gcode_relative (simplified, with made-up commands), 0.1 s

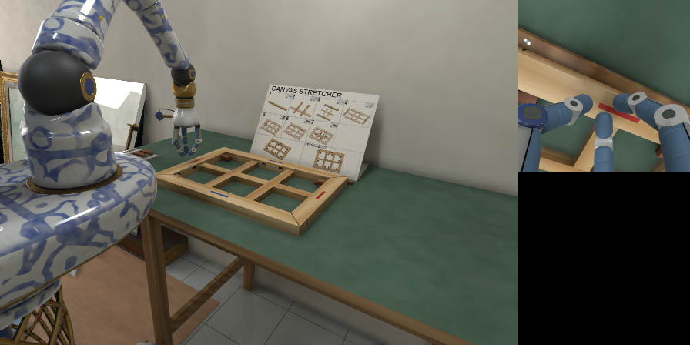R 494 143 67, 0 0 -100, 100 -7 0, 17, tips 0 -21 147, 18 9 147, -7 4 147. Base. Camera -218 -581 404, 79 49 -38, 54 -84 3

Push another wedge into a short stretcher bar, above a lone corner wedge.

G91 G1 X-6.6 Y21.8 Z-0.3 A0.1 B0.1 C10.7 S16.3
